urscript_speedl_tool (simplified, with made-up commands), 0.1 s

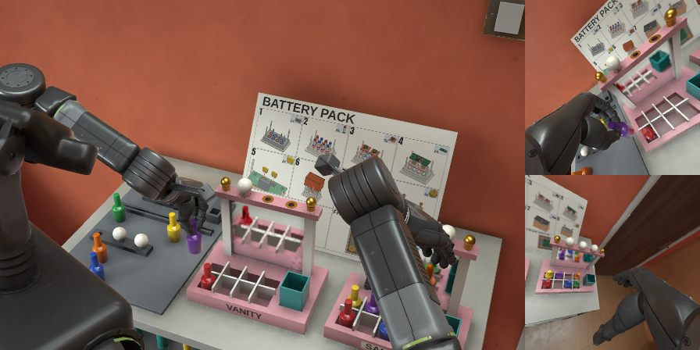R 203 696 711, 0 100 0, 85 0 53, 96, tips 15 -12 123, 21 106 124, 4 106 125, -13 107 122, -28 104 102. L -145 865 1003, 0 100 0, -39 0 -92, 6, tips 16 -35 124, 24 -57 125, 6 -56 125, -10 -43 56, -22 -42 51. Camera 1039, 0 59 80, 100 1 0

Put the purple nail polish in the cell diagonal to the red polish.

right: speedl(in_tool([0.000, 0.000, 0.000, 0.00, 0.00, 0.00]), a=5)
right: rq_move(0)
right: set_thumb([0.000, 0.000, 0.000])
right: set_index([0.000, 0.000, 0.000])
right: set_middle([0.000, 0.000, 0.000])
right: set_ring([0.000, 0.000, 0.000])
right: set_little([0.000, 0.000, 0.000])
left: speedl(in_tool([0.176, -0.073, 0.087, -0.01, 0.03, -0.02]), a=5)
left: rq_move(255)
left: set_thumb([0.000, 0.000, 0.000])
left: set_index([0.000, 0.000, 0.000])
left: set_middle([0.000, 0.000, 0.000])
left: set_ring([0.000, 0.000, 0.000])
left: set_little([0.000, 0.000, 0.000])
